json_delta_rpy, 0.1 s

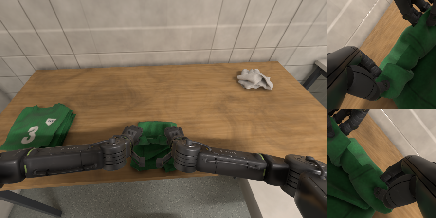R 459 -23 866, 26 2 -96, 93 26 26, 0, tips 15 41 101, 18 54 106, 4 52 105, -10 46 102, -24 47 92. L 463 101 866, 26 2 -96, -92 29 -25, 1, tips 14 -37 102, 13 -52 106, 4 -49 105, -11 -45 103, -23 -45 92. Base. Head 0 48. Camera 132 0 1418, 67 0 -74, 0 -100 0

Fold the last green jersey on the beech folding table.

{"right": {"position": {"x": 1.6, "y": -0.1, "z": -3.7}, "rotation": {"roll": -0.3, "pitch": 1.7, "yaw": 0.2}}, "left": {"position": {"x": 1.2, "y": 0.0, "z": -4.1}, "rotation": {"roll": 0.0, "pitch": 1.6, "yaw": -0.3}, "grip": 0.00}}
